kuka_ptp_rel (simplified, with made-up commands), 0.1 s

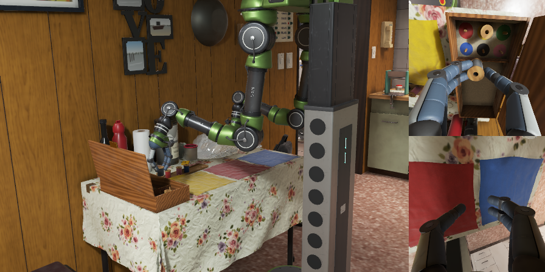R joints -2 2 107 23 -105 103, 467 -209 118, -2 -31 -95, -7 -95 31, 39, tips 0 -29 145, 12 27 147, -12 27 147. L joints 19 0 111 -35 -91 -123, 440 410 144, 0 0 -100, 11 99 0, 20, tips 0 19 145, 12 -16 147, -12 -19 146. Torso joints 674. Base. Camera -782 1545 647, 64 -74 -22, -76 -65 -3

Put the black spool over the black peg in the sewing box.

R: GRIP(39.6)
L: PTP_REL {A1 0.70, A2 -0.02, A3 -0.05, A4 0.25, A5 0.43, A6 -0.49}
L: GRIP(5.3)
